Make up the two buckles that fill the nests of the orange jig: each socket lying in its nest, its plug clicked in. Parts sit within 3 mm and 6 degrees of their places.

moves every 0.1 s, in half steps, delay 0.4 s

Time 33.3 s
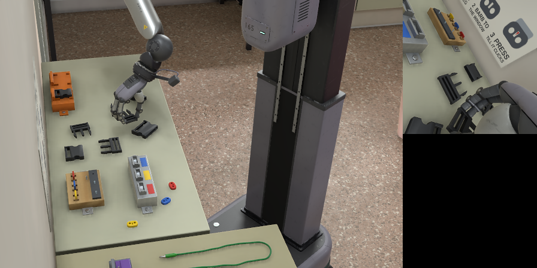C537 R459750609499600499416499445029t512517604i520559605m506559605r492536547e455660675

R465498551500450500500e534496572
R464500548500450500500
R463500550500450500500
R460500550499450502500
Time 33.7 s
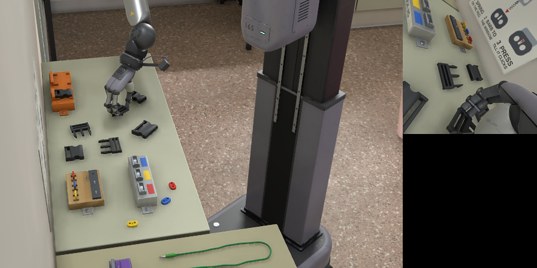C537 R453750618500600499436499424029t512517604i520559605m506559605r492536547e459660694

R459500552499450502500
R459500552500452500500e498436441
R457502551500452500500e492448431
R457504551502450501500e488462423
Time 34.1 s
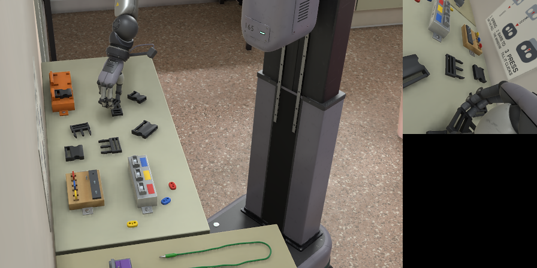C537 R447750626500600499460499408029t512517604i520559605m506559605r492536547e463657702

R459506549500450500500e486482426
R459506549501450498500e482498429
R460508543501456498500e481512438
R461512534500464500500e480522449
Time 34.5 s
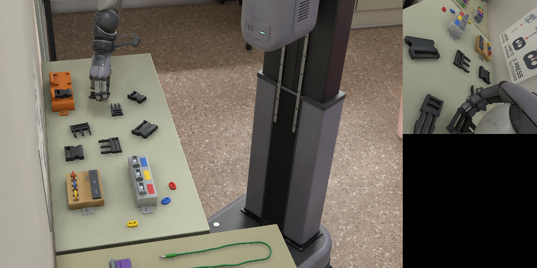C537 R440750635500600499487499401029t512517604i520559605m506559605r492536547e464646695

R471512522500476500500e485522464
R484508511500486500500
R495502504
hold
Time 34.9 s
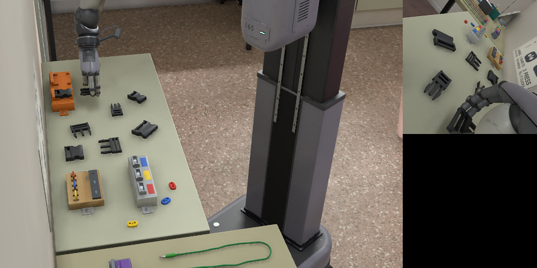C537 R432752643501600499514499401029t512517604i520559605m506559605r492536547e461644683

hold
hold
R495500497501502503500
R489500495500504504500
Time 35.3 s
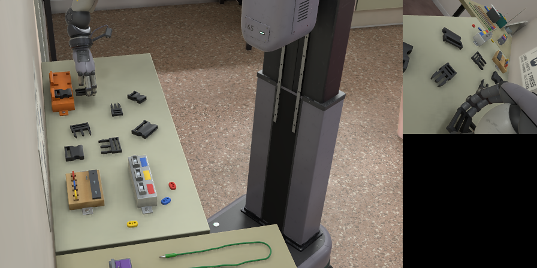C537 R429753645501600499523499403029t512517604i520559605m506559605r492536547e459647678

R485500493
R484498495
R484498495
R486498496
R491500496
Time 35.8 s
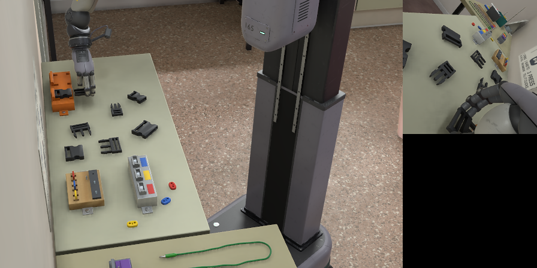C537 R428753645499600499522499402029t512517604i520559605m506559605r492536547e459647678

hold
hold
hold
R503498499
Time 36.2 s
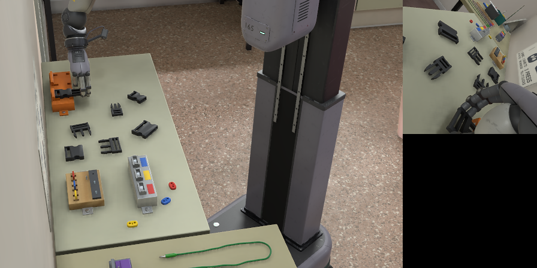C537 R425753644499600499521499402029t512517604i520559605m506559605r492536547e458648677

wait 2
R494498498t501521494i499490497m499489496
R484498495t502530490i499486496m499485494
R478498493t502531489i499485496
R477500492t503531489i498484496m499484494
R474500493
